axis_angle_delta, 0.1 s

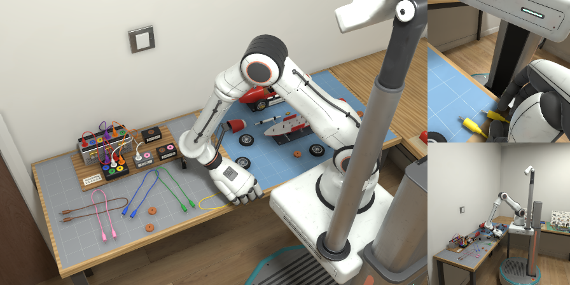R 331 149 -2, 9 -36 -93, -97 -24 0, 9, tips 24 45 154, 25 88 156, 9 62 106, -14 57 94, -30 55 85. Base. Camera -434 764 1269, 58 -36 -73, -54 -84 -1

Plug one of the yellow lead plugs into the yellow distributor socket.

position: -0.1 0.0 -0.1; gripper: 0.9; thumb: 0.0 0.0 0.0; index: 0.0 0.0 0.0; middle: 0.0 0.0 0.0; ring: 0.0 0.0 -0.1; little: 0.0 0.0 0.0
base: 0.0 0.0 0.0
